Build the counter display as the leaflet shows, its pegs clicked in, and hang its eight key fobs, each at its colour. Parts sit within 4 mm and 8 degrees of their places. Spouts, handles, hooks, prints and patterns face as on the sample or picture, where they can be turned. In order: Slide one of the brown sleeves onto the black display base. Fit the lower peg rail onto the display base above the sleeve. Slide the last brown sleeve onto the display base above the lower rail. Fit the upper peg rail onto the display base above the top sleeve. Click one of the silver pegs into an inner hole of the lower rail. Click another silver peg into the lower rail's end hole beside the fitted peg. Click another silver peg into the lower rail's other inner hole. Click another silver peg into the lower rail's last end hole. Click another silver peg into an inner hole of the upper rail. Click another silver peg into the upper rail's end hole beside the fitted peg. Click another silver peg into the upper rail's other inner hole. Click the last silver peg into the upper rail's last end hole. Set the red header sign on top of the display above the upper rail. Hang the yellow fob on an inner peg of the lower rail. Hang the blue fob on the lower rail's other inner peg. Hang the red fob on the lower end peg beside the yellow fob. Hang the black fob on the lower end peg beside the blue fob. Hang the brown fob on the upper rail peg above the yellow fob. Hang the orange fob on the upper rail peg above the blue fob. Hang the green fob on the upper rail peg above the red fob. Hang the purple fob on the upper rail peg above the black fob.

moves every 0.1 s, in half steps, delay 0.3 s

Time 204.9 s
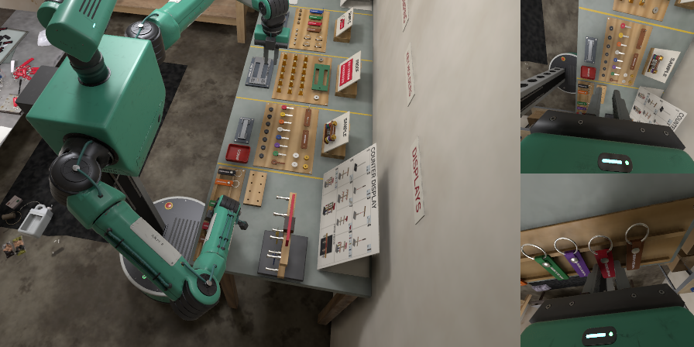C559 R452818382463593507483501401026e459722298 L510712494499600500599501483021e457682566

R542496499495500466500
R542496499493500464500
R542496499493500462500
R542496501495500462500
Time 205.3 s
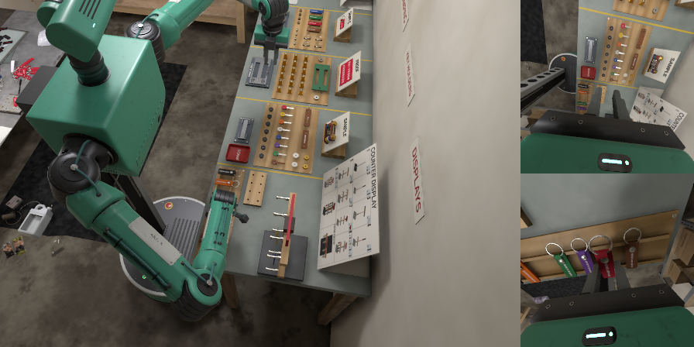C559 R458812382480598504483500401026e460718297 L510712494499600500599501483021e457682566

R542494501495500464500
R542494501493500464500
R542494499493500464500
R542492499495500464500
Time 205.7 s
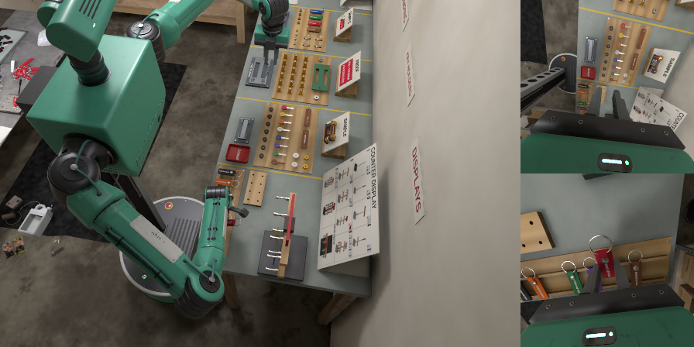C559 R468811382508600499483500401026e462718298 L510712494499600500599501483021e457682566

R540492499495500462500
R540492499493500462500
R540490499493500464500
R540488501493500464500
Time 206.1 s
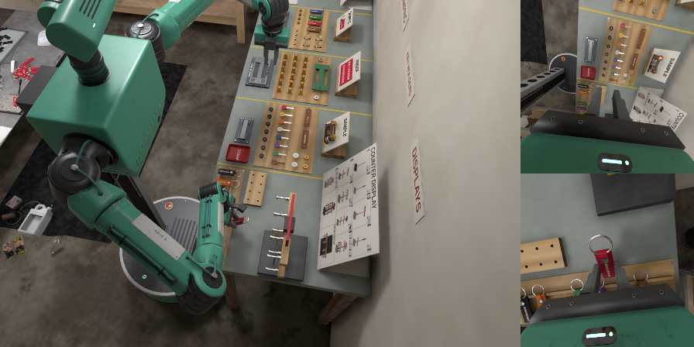C559 R478810382534594494483500401026e462720301 L510712494499600500599501483021e457682566

R540490501495500464500
R540490499495500464500e507512524
R538488499493500464500
R538486501493500462500
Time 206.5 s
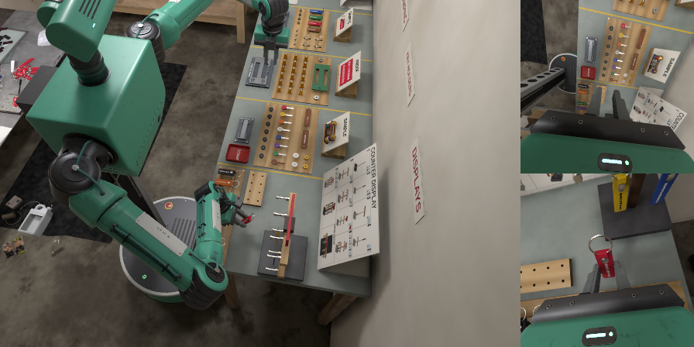C559 R488808382559580489483499401026e463724305 L510712494499600500599501483021e457682566

R538488501493500462500
R538488499495500464500e495526516
R540488499495500470500e486528506
R542490495495500476500e492518506
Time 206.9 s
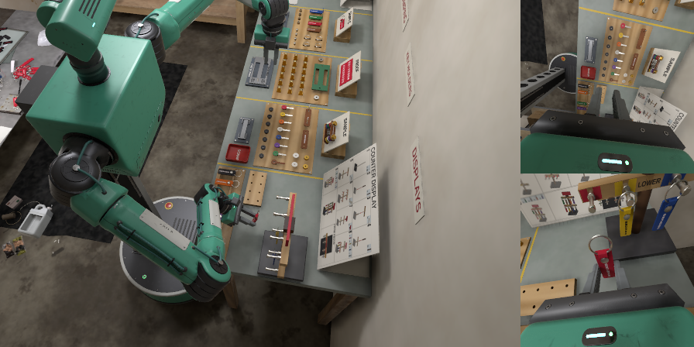C559 R497806383578561486483499401026e465727310 L510712494499600500599501483021e457682566

R540494493498500486500
R534496493
R520498495
hold
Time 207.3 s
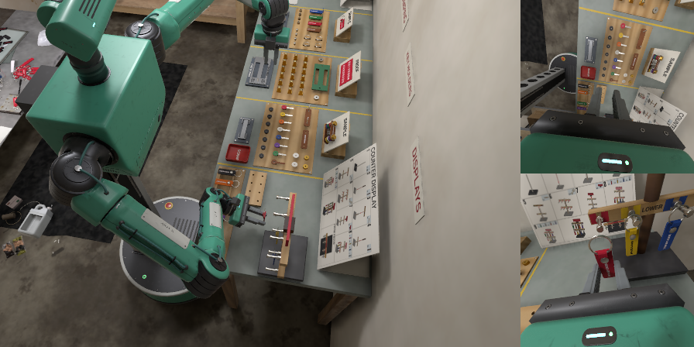C559 R506804382590540484483498401026e463732313 L510712494499600500599501483021e457682566

hold
hold
hold
R510498498502498498500
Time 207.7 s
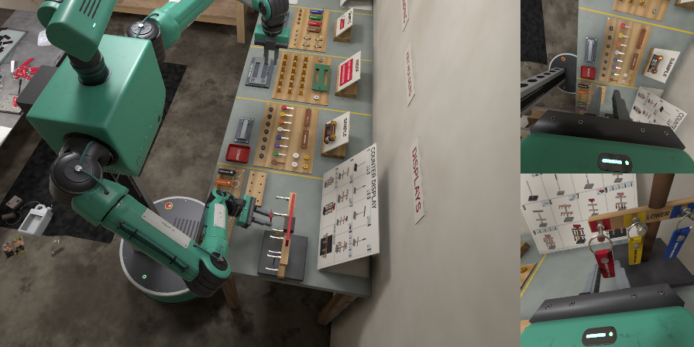C559 R511804382591539484483498401026e464731313 L510712494499600500599501483021e457682566

R522498497
R530500495502498500500
R532500493
R524504493
R514508496
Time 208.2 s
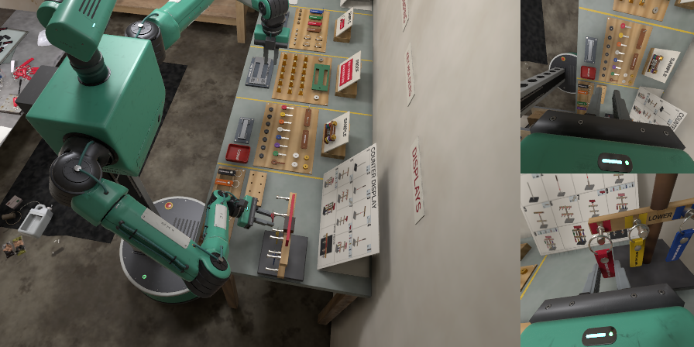C559 R514804381591538485484499401026e464731313 L510712494499600500599501483021e457682566

R506508498
R500506498500500500514
hold
hold
